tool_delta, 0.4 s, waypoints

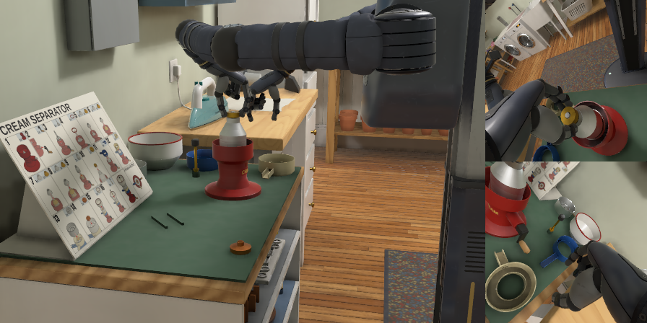R 58 358 1751, 0 100 0, -98 0 -22, 36, tips 15 12 124, 15 82 125, 7 44 75, -10 40 65, -22 39 59. L -25 297 1517, -1 100 0, -95 -1 -30, 30, tips 15 -25 125, 24 -69 126, 6 -69 125, -10 -42 56, -22 -41 51. Base. Camera 517, 0 27 96, 100 0 0

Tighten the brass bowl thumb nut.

R501501499501500500499t501500500m500500499r500500500l500500500 L501501500500500406506t501503500i500496500m500497500r501501501l501501500 B500500500
